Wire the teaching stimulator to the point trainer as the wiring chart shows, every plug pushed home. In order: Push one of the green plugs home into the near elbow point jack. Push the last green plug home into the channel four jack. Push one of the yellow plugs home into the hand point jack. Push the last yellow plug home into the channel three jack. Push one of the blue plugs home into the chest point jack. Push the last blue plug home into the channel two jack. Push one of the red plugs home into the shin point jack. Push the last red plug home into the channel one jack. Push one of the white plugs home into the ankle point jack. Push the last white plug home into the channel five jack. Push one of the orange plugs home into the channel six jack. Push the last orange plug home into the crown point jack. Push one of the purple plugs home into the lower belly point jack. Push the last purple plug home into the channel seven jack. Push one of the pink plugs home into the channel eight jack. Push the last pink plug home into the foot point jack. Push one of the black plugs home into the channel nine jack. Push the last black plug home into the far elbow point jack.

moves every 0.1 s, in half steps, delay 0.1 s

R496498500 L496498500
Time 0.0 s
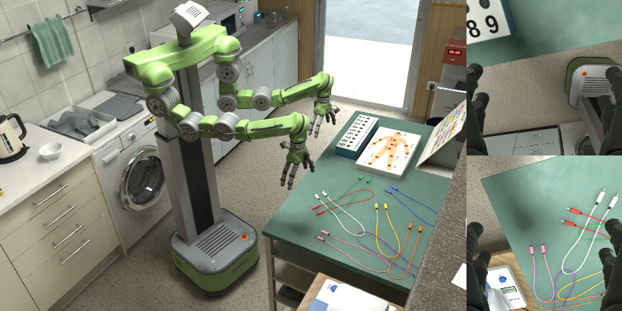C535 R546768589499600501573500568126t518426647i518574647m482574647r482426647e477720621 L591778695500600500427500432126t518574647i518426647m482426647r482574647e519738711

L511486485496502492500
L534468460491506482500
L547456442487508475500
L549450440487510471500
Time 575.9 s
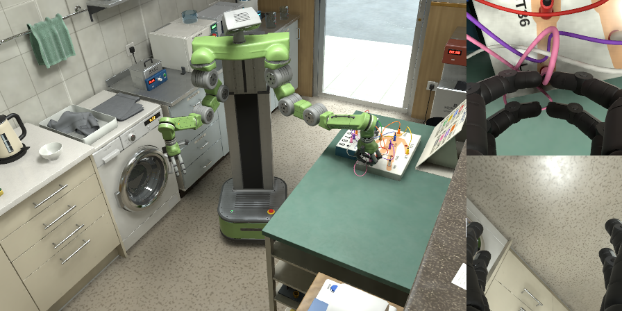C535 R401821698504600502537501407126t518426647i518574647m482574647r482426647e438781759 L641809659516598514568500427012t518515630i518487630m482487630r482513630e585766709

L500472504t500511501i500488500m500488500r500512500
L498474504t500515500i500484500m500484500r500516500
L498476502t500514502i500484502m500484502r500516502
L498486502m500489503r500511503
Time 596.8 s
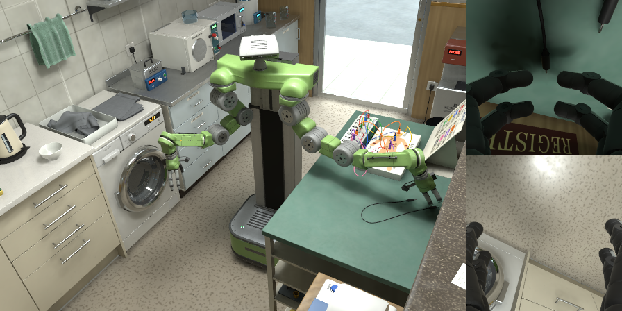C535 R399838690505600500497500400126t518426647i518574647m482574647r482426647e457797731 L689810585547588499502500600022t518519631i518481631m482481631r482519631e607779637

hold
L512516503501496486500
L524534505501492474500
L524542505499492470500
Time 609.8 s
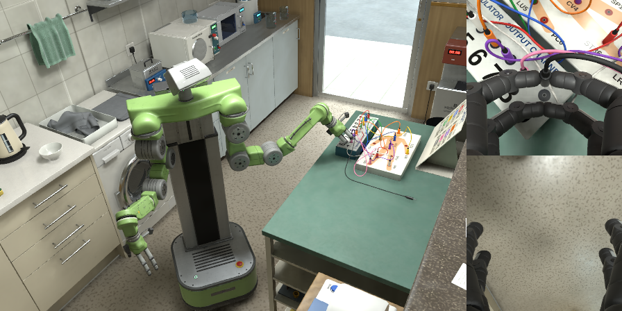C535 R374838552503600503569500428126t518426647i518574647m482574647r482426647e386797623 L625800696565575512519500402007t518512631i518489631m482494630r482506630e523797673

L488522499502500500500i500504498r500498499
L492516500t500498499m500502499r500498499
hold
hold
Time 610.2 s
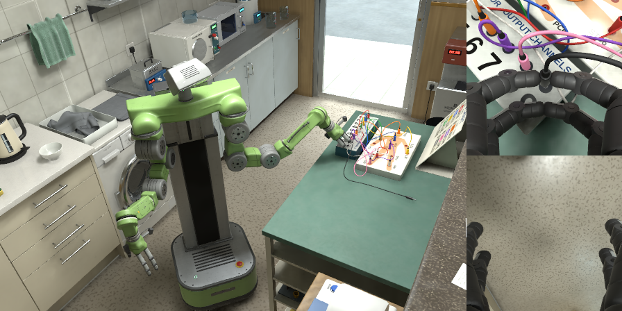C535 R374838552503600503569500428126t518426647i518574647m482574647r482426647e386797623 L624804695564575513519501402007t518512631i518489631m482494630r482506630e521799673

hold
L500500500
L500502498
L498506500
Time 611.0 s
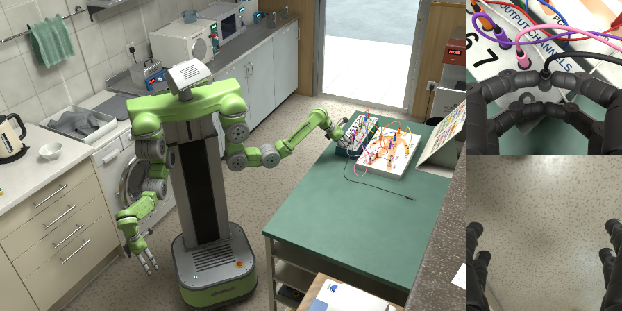C535 R374838552503600504569500428126t518426647i518574647m482574647r482426647e386797623 L623806695560579512519500402007t518512631i518489631m482494630r482506630e523797673

L494498500495500520500
hold
L496498502498500504500
hold
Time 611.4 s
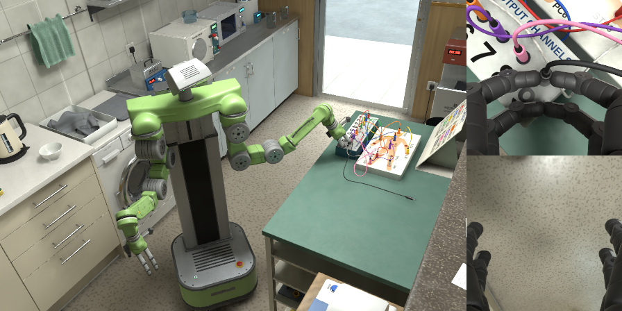C535 R374838552503600504569500428126t518426647i518574647m482574647r482426647e386797623 L622806695552585510519500402007t518512631i518489631m482494630r482506630e526793674

hold
hold
hold
L500500500
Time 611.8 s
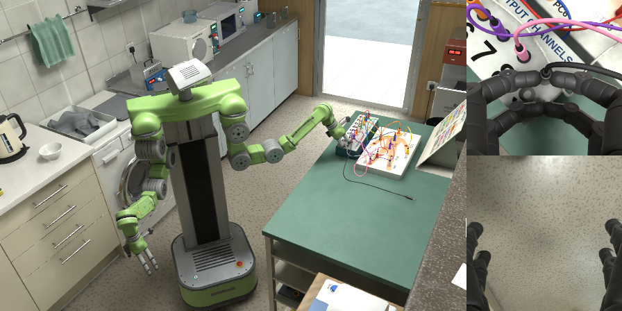C535 R374838552503600503569500428126t518426647i518574647m482574647r482426647e386797623 L622806695552585509519499402007t518512631i518489631m482494630r482506630e526793674

hold
hold
hold
L498496502
L498492502
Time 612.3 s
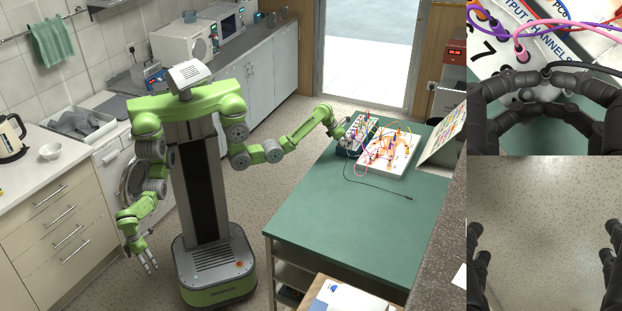C535 R374838552503600504569500428126t518426647i518574647m482574647r482426647e386797623 L622806695552585509519499402007t518512631i518489631m482494630r482506630e526792674

L500488500
L500486500
hold
hold
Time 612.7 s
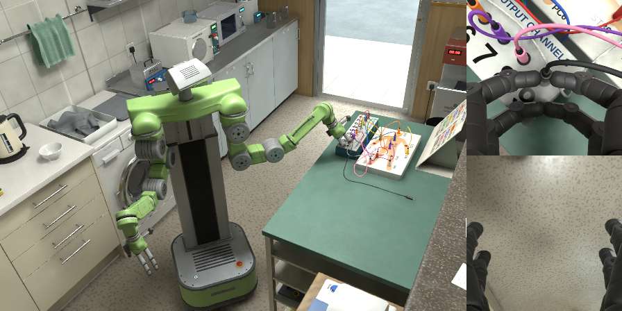C535 R374838552503600503569500428126t518426647i518574647m482574647r482426647e386797623 L623804695552585509519499402007t518512631i518489631m482494630r482506630e527791674

hold
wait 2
L496496502
hold
hold
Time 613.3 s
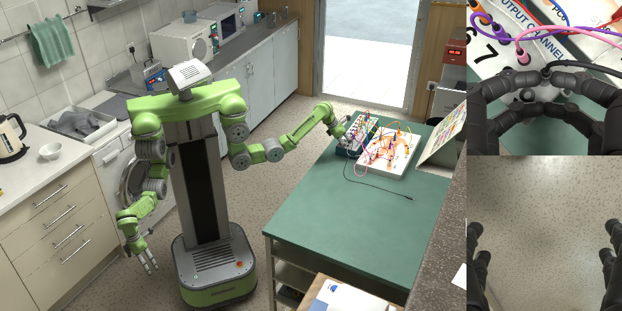C535 R374838552503600503569500428126t518426647i518574647m482574647r482426647e386797623 L623804695552585509519499402007t518512631i518489631m482494630r482506630e526791674

hold
L506502500
L512504501
L508502500
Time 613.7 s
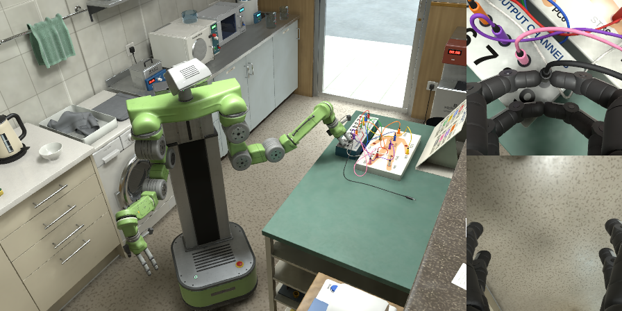C535 R374838552503600503569500428126t518426647i518574647m482574647r482426647e386797623 L624804695552585509519499402007t518512631i518489631m482494630r482506630e528791674

L502500500
hold
hold
L498498500
L498502500
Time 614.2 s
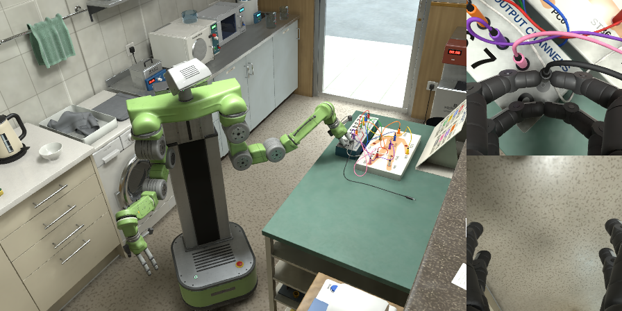C535 R374838552503600503569500428126t518426647i518574647m482574647r482426647e386797623 L625805695552585509519499402007t518512631i518489631m482494630r482506630e528791674

L498508500
L498510502
L496508502
L492504502500498502500t500497498i500503499m500503499
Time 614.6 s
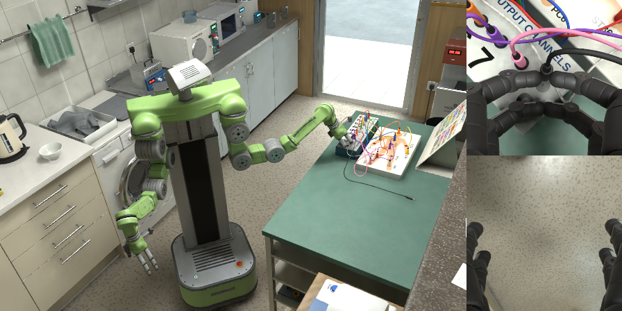C535 R374838552503600504569500428126t518426647i518574647m482574647r482426647e386797623 L624806695552585509519499402006t518512631i518490630m482494630r482506630e527792674

L492502502
L492500500500500502500
L492500502
L492500502500500502500
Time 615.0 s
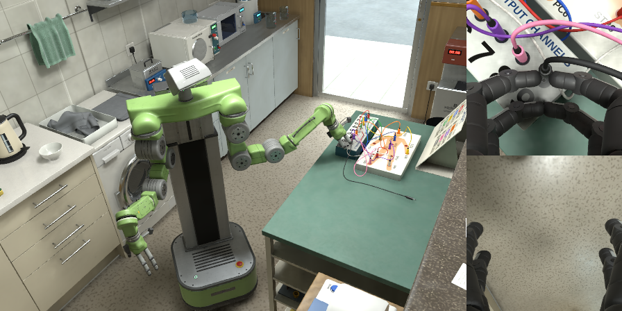C535 R374838552503600503569500428126t518426647i518574647m482574647r482426647e386797623 L623807695551586510519500402006t518512630i518489631m482494630r482506630e526792674

hold
hold
hold
hold
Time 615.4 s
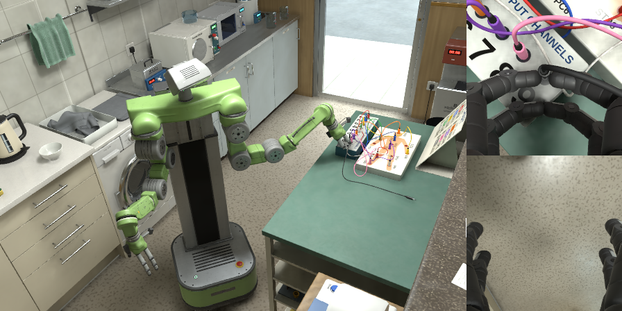C535 R374838552503600503569500428126t518426647i518574647m482574647r482426647e386797623 L622807695550586510519500402006t518511630i518489631m482494630r482506630e526792674

L496498500t500496498i500507496m500506496r500495497
L494500498t500493497i500510494m500509494r500491495
L496502498500500506500t500493496i500512493m500510494r500490494
L496506500497500512500t500492496
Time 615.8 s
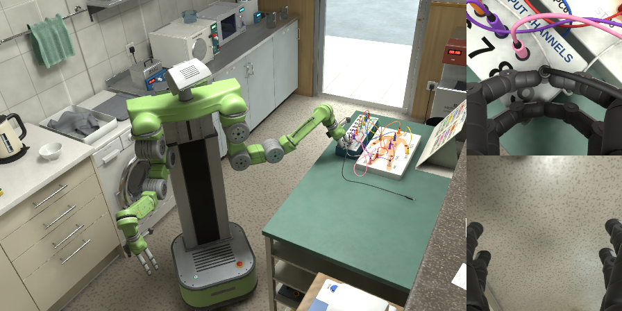C535 R374838552503600503569500428126t518426647i518574647m482574647r482426647e386797623 L622807694549587510519500402006t518511630i518489631m482494630r482506630e527791674

L498508502497500514500t500491495i500514492m500512493r500488493
L498510502497500514500t500489494i500517490m500514491r500486491
Lt500488493i500519488m500516489r500484489
L500504502t500491495i500515491m500519487r500481487
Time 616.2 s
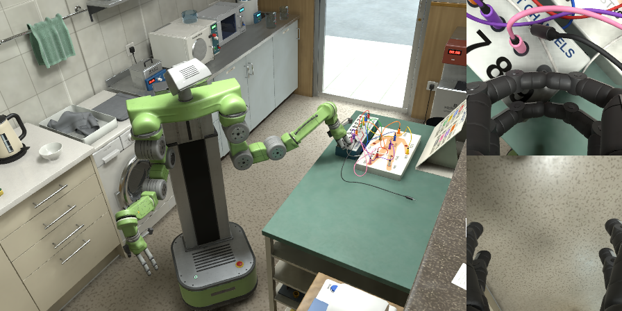C535 R374838552503600503569500428126t518426647i518574647m482574647r482426647e386797623 L621808694541591508519500402000t518507628i518496628m482494630r482506630e529788674

Lt500489494i500516489m500521485r500479485
Lt500489493i500517488m500522484r500478484
Lt500488493i500518487r500478485
Lm500522485
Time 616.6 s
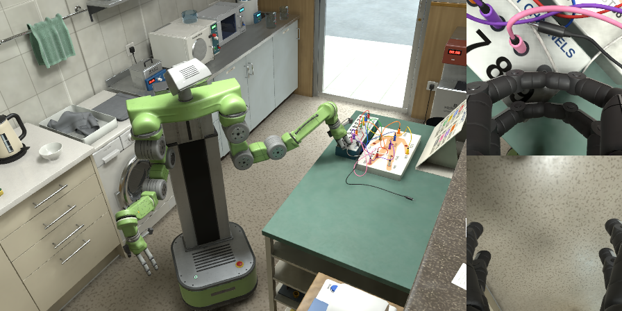C535 R374838552503600504569500428126t518426647i518574647m482574647r482426647e386797623 L621808694541591508519500402000t518506628i518496628m482495629r482505629e530788674

Lt500489492i500517487m500521485r500479485
Lt500493495i500512492m500516490r500484490
Lt500498498i500506496m500510494r500490494
Lt500502500i500500499m500504498r500496498
L500490500500502500500t500504501i500497500m500500499r500500499
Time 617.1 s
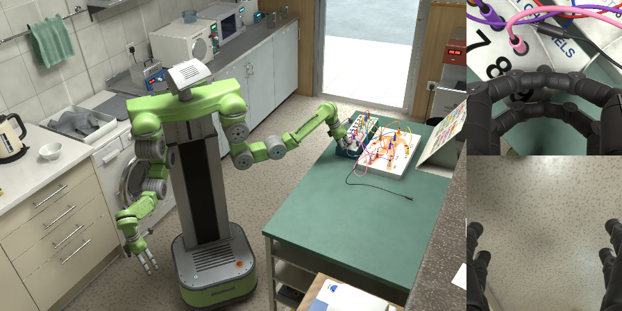C535 R374838552503600504569500428126t518426647i518574647m482574647r482426647e386797623 L621808694541591508519500402000t518507629i518496629m482495630r482505629e530788674

L498472500500506500500t500510502i500489501m500490500r500509500
L496454498500510500500t500516502i500482502m500481500r500519501
L494446496500512500500t500515501i500482502m500481501r500519501
L493442488500512500500t500509500i500488501
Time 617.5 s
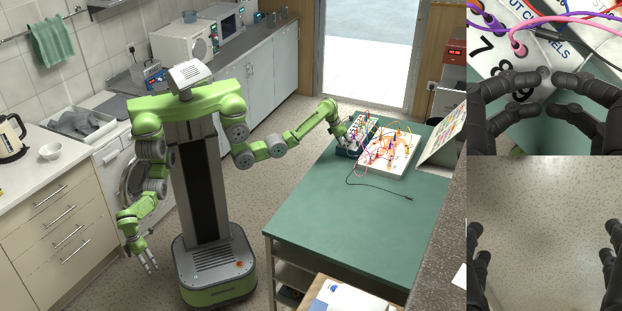C535 R374838552503600503569500428126t518426647i518574647m482574647r482426647e386797623 L621800694541591506513500401027t518522631i518480630m482479630r482520630e531783675

L491444482500512502500m500495500r500505500
L489444473500514502500i500499500m500499500
L486444467498514500500t500499500
L482446459498516500500r500499500e502474490
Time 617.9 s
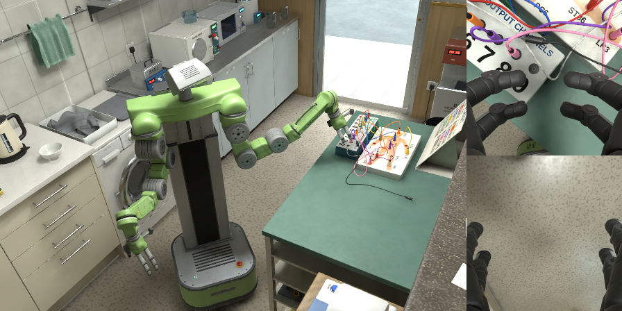C535 R374838552503600503569500428126t518426647i518574647m482574647r482426647e386797623 L619789689541591502504501400035t518526631i518475631m482474630r482526630e531775674

L479448449500516502500m500501500e505480486
L477450439500516502500e503482480
L475454433500516500500t500499500i500501500m500501500r500499500e497480476
L481468449498512500500m500501500
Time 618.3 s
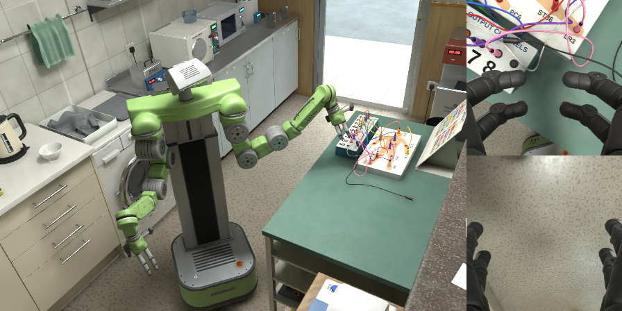C535 R374838552503600504569501428126t518426647i518574647m482574647r482426647e386797623 L614777675541591497490501400033t518524631i518475631m482475630r482525630e531771670

L489486477
hold
hold
hold
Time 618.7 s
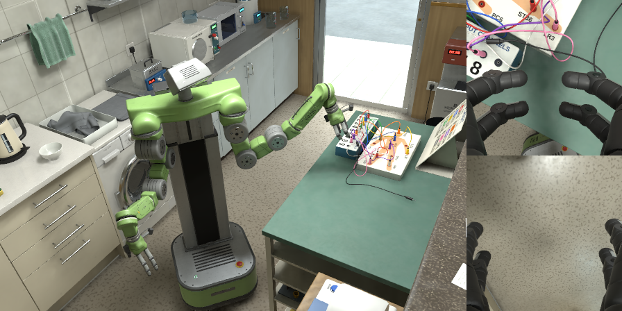C535 R374838552503600504569500428126t518426647i518574647m482574647r482426647e386797623 L613776671541591495488500401032t518524631i518476631m482476630r482524630e531770669

hold
L498498502508514500500t500501500i500499500m500499500r500501500
L498500502516528503500
L500502500518532505500
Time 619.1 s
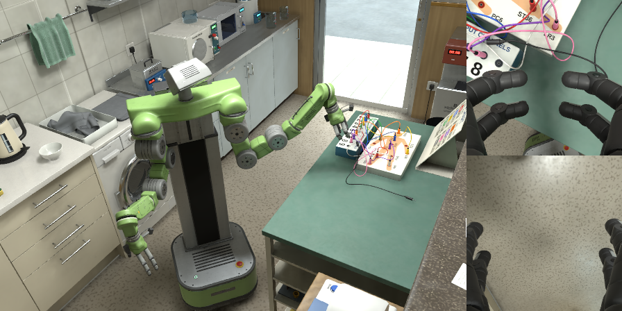C535 R374838552503600504569500428126t518426647i518574647m482574647r482426647e386797623 L613776672539592496478505403033t518525631i518475631m482475630r482525630e531769668

L500504498518532505500
L498506494518532503500
L499508490518532503500
L499508488518532505500
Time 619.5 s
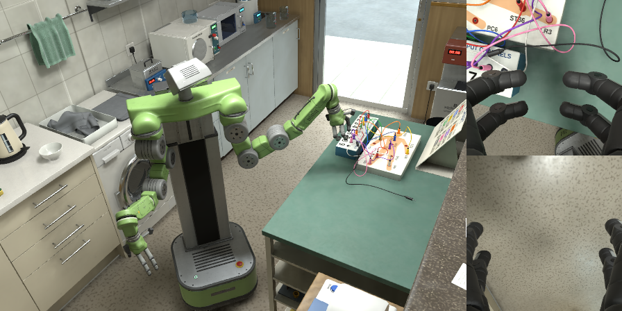C535 R374838552503600503569500428126t518426647i518574647m482574647r482426647e386797623 L613777671536593499457516411034t518525631i518475631m482475630r482525630e533770667

L501510486518532505500
L501510484516534505500
L501512482516534507500
L501514480516532507500
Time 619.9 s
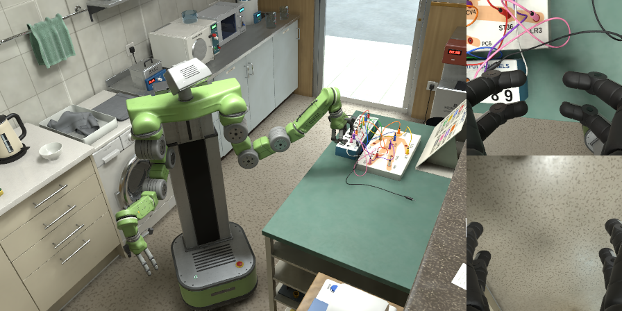C535 R374838552503600504569500428126t518426647i518574647m482574647r482426647e386797623 L614780667532595503435525428034t518525631i518475631m482475630r482525630e535770664

L501516478516532505500
L501516476514534507500
L501516476514534507500
L501518476514532507500
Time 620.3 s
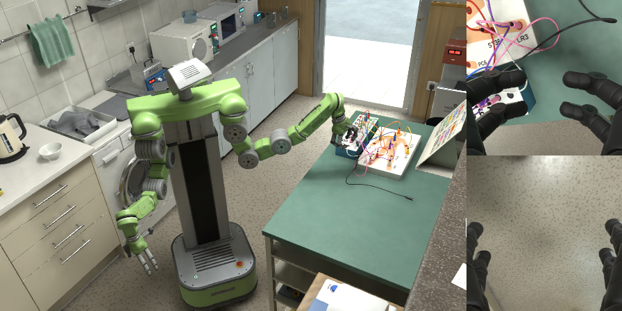C535 R374838552503600504569500428126t518426647i518574647m482574647r482426647e386797623 L614784662529596506418528450034t518525631i518475631m482475630r482525630e536772661

L501518476514532507500e501500484
L503518474514534507500
L503520474514534509500
L501520474514534509500
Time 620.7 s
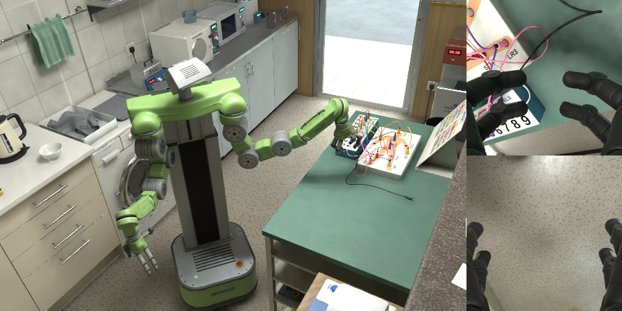C535 R374838552503600503569500428126t518426647i518574647m482574647r482426647e386797623 L615789656525596510407527476034t518525631i518475631m482475630r482525630e537773657

L501520476512534509500
L503518476512534509500
L503518476512534509500
L503520476512534509500
